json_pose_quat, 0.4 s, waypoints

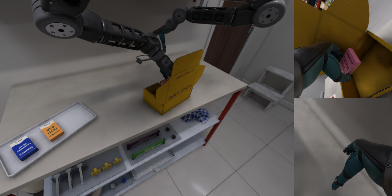R 256 -295 1055, 3 4 -100, 100 -9 2, 96, tips 15 -12 123, 21 106 124, 4 106 125, -13 107 122. L 71 -111 980, -22 -42 -88, 93 -37 -5, 54, tips 16 -13 125, 21 -82 126, 4 -82 126, -12 -75 122. Base. Camera -74 460 1359, 33 -67 -66, -88 -48 5
{"right": {"position": [0.256, -0.295, 1.055], "rotation": [0.007, -0.736, -0.676, -0.024], "gripper": 0.096, "thumb": [0.015, -0.012, 0.123], "index": [0.021, 0.106, 0.124], "middle": [0.004, 0.106, 0.125], "ring": [-0.013, 0.107, 0.122]}, "left": {"position": [0.071, -0.111, 0.980], "rotation": [0.113, 0.800, 0.549, -0.213], "gripper": 0.054, "thumb": [0.016, -0.013, 0.125], "index": [0.021, -0.082, 0.126], "middle": [0.004, -0.082, 0.126], "ring": [-0.012, -0.075, 0.122]}, "base": [0.000, 0.000, 0.000]}

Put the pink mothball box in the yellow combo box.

{"left": {"position": [0.074, -0.108, 0.949], "gripper": 0.037, "thumb": [0.018, -0.047, 0.116], "index": [0.021, -0.060, 0.123], "middle": [0.004, -0.068, 0.123]}}
